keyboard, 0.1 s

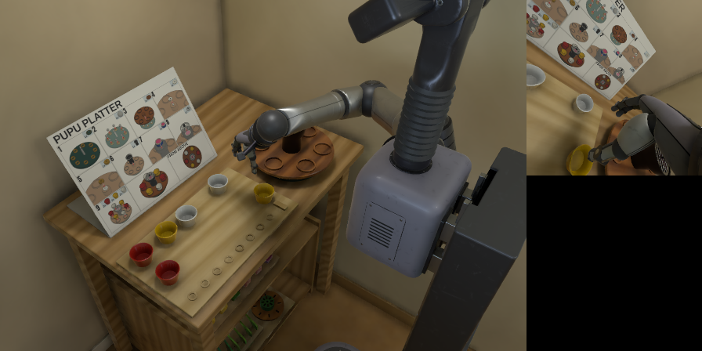R -46 815 931, -1 100 3, -55 -3 83, 68, tips 13 -1 104, 20 80 105, 5 79 105, -8 34 55. Base. Camera 975, 0 68 73, 100 0 0

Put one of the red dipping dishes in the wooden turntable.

> a13 f4 s19 q4
